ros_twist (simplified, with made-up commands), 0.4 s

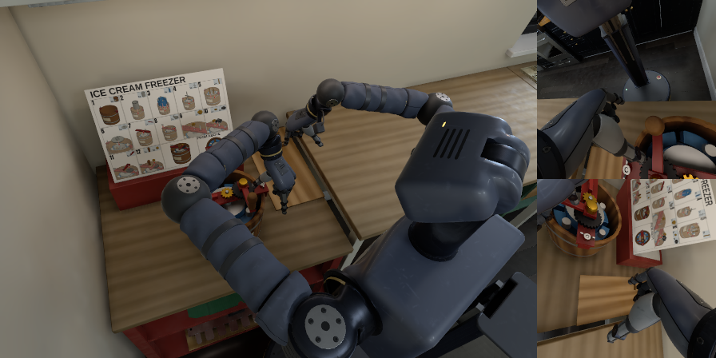R 527 -197 283, -13 -27 -95, 77 57 -27, 68, tips 15 -10 124, 15 102 125, 6 44 74, -10 40 66, -21 39 60. L 435 8 258, 14 18 -97, 96 20 17, 69, tips 15 11 123, 15 -104 124, 6 -44 74, -9 -40 66, -21 -39 60. Base. Camera 24 408 1063, 45 -43 -78, -63 -78 6

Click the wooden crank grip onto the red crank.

right_twist: {linear: {x: 0.000, y: 0.000, z: 0.000}, angular: {x: 0.00, y: 0.00, z: 0.00}}
right_gripper: {position: 0.068}
right_thumb: {thumb_x: 0.000, thumb_y: 0.000, thumb_z: 0.000}
right_index: {index_x: 0.000, index_y: 0.000, index_z: 0.000}
right_middle: {middle_x: 0.000, middle_y: 0.000, middle_z: 0.000}
right_ring: {ring_x: 0.000, ring_y: 0.000, ring_z: 0.000}
right_little: {little_x: 0.000, little_y: 0.000, little_z: 0.000}
left_twist: {linear: {x: -0.006, y: -0.003, z: -0.098}, angular: {x: 0.00, y: 0.00, z: 0.00}}
left_gripper: {position: 0.069}
left_thumb: {thumb_x: 0.000, thumb_y: 0.000, thumb_z: 0.000}
left_index: {index_x: 0.000, index_y: 0.000, index_z: 0.000}
left_middle: {middle_x: 0.000, middle_y: 0.000, middle_z: 0.000}
left_ring: {ring_x: 0.000, ring_y: 0.000, ring_z: 0.000}
left_little: {little_x: 0.000, little_y: 0.000, little_z: 0.000}
cmd_vel: {linear: {x: 0.000, y: 0.000}, angular: {z: 0.000}}
